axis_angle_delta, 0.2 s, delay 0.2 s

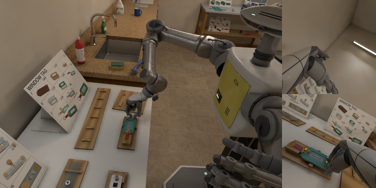R 511 -117 52, 2 17 -98, 99 -10 1, 0, tips 18 41 123, 19 62 124, 7 47 73, -11 45 65. L 341 427 491, 80 -60 4, -55 -75 -37, 104, tips 9 10 133, 25 -112 135, 7 -113 135, -11 -113 131. Base. Camera 508 642 765, -3 -80 -59, -100 -1 6

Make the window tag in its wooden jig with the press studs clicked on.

right position: -0.8 0.2 -0.2; thumb: 0.0 0.5 -0.2; index: 0.1 -0.5 -0.2; middle: 0.0 0.0 0.0; ring: 0.0 0.0 0.0
left position: 0.0 0.0 0.0
base: 0.0 0.0 0.0
